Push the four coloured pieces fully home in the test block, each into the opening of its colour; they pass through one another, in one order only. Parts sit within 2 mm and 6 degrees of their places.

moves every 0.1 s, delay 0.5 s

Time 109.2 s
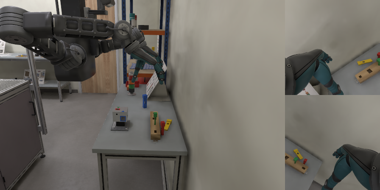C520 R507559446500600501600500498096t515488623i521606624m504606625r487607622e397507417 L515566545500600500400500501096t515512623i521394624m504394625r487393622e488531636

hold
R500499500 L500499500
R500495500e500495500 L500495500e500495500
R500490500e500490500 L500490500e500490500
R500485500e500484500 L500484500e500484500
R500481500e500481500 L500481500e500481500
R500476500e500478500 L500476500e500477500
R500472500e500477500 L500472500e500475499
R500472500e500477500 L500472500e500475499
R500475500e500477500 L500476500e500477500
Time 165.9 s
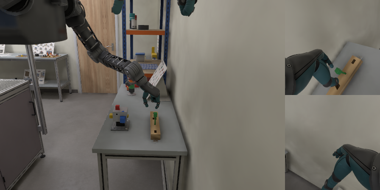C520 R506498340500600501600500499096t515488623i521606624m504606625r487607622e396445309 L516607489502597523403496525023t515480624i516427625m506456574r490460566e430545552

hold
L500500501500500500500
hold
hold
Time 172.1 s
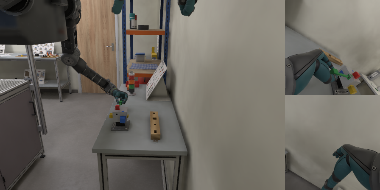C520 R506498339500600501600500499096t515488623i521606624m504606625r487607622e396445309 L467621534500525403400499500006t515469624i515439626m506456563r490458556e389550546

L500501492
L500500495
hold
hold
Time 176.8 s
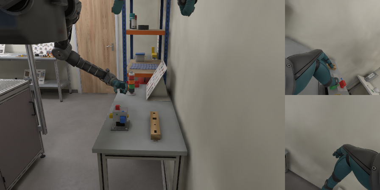C520 R506498340500600501600500499096t515488623i521606624m504606625r487607622e396445309 L467601529499525403400500501022t515479624i515427626m507456574r490460566e375541550

done
